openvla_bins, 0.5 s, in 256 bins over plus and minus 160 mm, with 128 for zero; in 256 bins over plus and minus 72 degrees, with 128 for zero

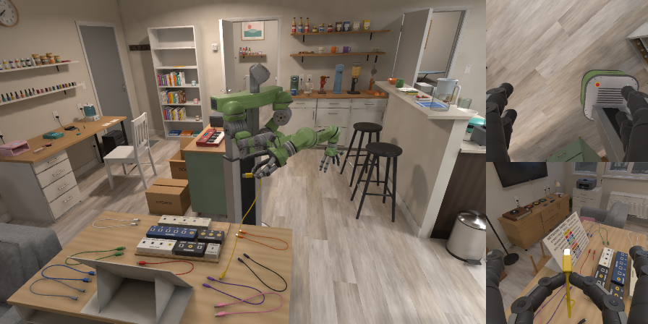R 39 33 1041, -86 51 -9, -32 -40 86, 126, tips 18 -84 143, 18 82 143, -18 9 145, -18 -9 145. L 597 31 1840, 3 90 43, -79 29 -54, 126, tips 18 74 147, 18 -74 147, -18 -74 147, -18 74 147. Base. Camera 1775, -4 -90 -43

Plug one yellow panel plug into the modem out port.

128 105 115 128 128 129 255 128 128 128 128 128 128 128 128 128 128 128 128 128 128 128 128 128 128 255 128 128 128 128 128 128 128 128 128 128 128 128 128 128 128
